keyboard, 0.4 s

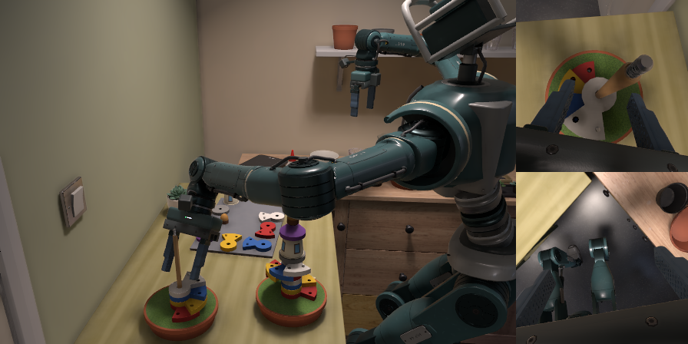R 328 351 1380, 0 100 0, 59 0 81, 110. L -163 533 772, -25 83 -51, -90 0 44, 59. Base. Camera 649, 0 38 93, 100 1 0

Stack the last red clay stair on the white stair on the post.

L> d13 r17 w28 e17
